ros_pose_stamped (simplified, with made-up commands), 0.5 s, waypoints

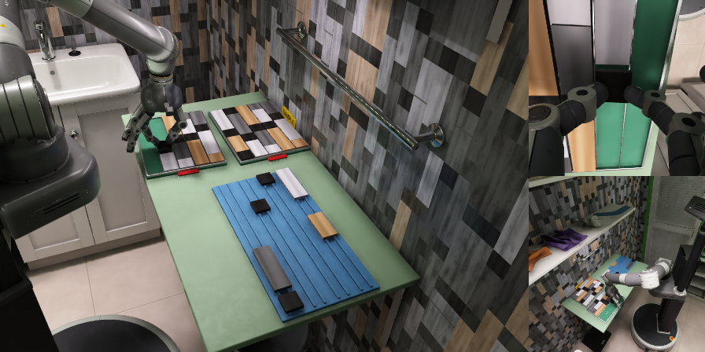R 467 163 56, -8 4 -100, -90 44 9, 17, tips 0 -22 177, 30 94 176, 0 18 179, -30 100 175. Base. Camera -162 -827 818, 58 53 -62, 70 -72 3
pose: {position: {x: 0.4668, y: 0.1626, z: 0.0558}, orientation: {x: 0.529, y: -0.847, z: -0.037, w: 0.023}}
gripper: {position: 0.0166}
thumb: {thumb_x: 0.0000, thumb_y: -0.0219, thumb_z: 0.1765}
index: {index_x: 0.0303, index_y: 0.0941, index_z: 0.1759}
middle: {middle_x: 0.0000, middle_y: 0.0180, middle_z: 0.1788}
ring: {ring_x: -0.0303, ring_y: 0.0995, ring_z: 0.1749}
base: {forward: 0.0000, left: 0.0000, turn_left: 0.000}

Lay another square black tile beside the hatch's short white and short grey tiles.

pose: {position: {x: 0.4678, y: 0.1606, z: 0.0406}, orientation: {x: 0.530, y: -0.847, z: -0.034, w: 0.022}}
gripper: {position: 0.0019}
thumb: {thumb_x: 0.0000, thumb_y: -0.0088, thumb_z: 0.1716}
index: {index_x: 0.0303, index_y: 0.0942, index_z: 0.1759}
middle: {middle_x: 0.0000, middle_y: -0.0004, middle_z: 0.1710}
ring: {ring_x: -0.0303, ring_y: 0.1002, ring_z: 0.1743}
